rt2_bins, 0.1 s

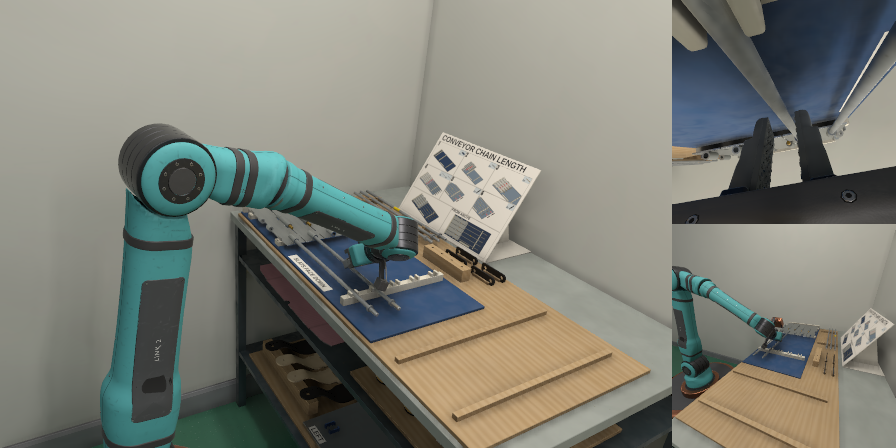R 507 433 59, -30 71 -64, -92 -39 0, 20. Camera 266 -774 705, 14 90 -40, 99 -13 7

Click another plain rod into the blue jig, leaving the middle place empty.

0 133 138 139 128 128 128 209
